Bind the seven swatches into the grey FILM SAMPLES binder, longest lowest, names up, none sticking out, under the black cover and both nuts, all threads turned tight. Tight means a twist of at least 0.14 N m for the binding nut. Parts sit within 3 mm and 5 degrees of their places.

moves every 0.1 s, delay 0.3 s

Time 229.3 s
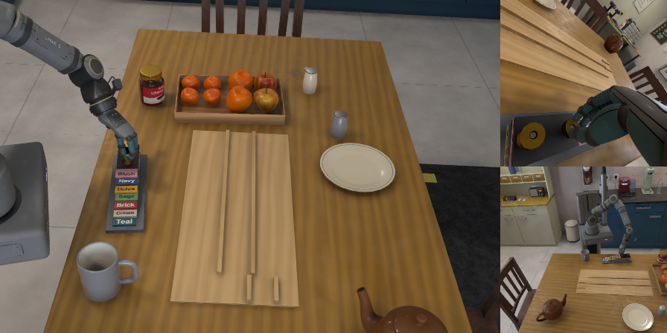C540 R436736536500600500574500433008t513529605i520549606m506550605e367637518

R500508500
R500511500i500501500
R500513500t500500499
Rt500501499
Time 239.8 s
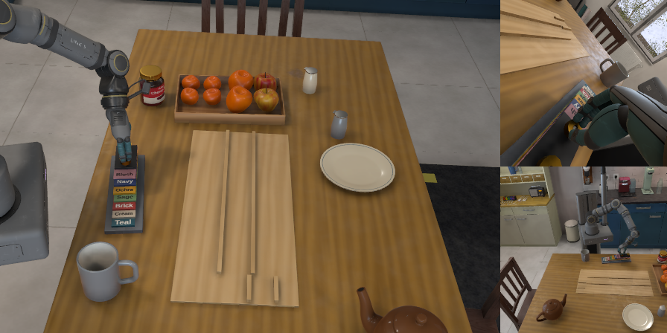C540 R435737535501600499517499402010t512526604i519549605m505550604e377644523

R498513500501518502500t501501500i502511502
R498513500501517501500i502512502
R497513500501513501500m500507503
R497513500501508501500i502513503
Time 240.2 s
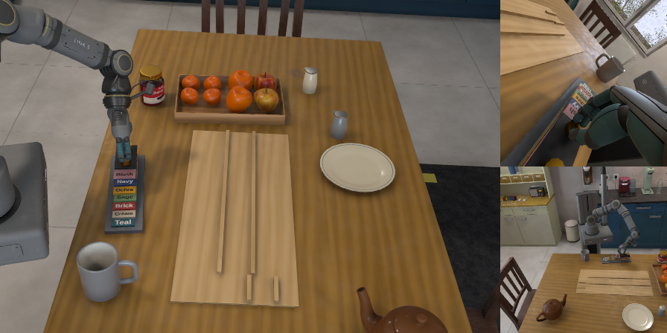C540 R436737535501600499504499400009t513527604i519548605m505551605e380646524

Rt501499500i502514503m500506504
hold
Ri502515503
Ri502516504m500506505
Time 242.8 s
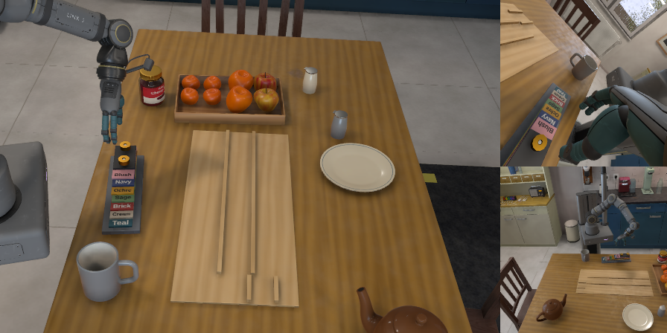C540 R430711530500600501490501401059t512503604i520575605m506576605e374627511

R497486494
hold
hold
hold
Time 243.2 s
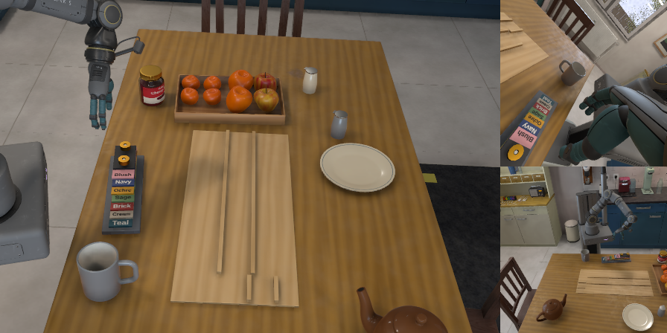C540 R427700526500600501490501401059t512503604i520575605m506576605e373622505

hold
hold
hold
hold
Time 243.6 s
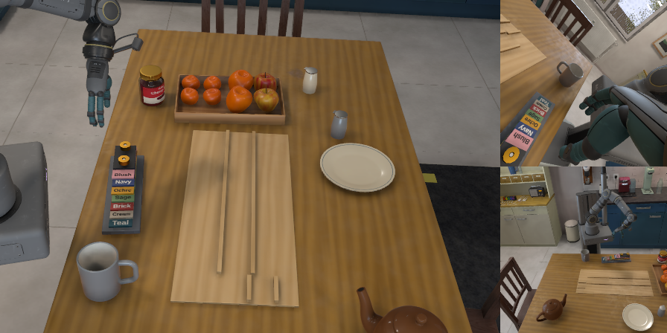C540 R427699526500600500490500401059t512503604i520575605m506576605e373621505

hold
hold
hold
hold
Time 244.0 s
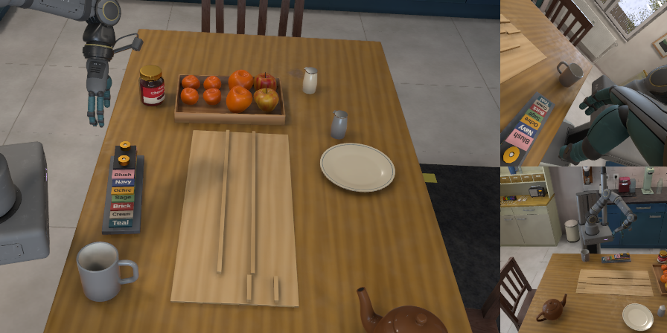C540 R427699526500600500490500401059t512503604i520575605m506576605e373621505

hold
hold
hold
hold
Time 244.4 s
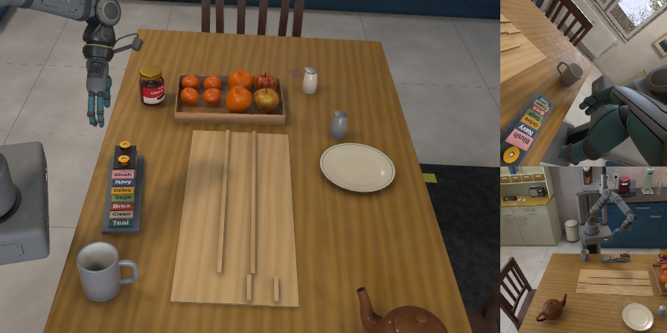C540 R427699526500600500490500401059t512503604i520575605m506576605e373621505

done
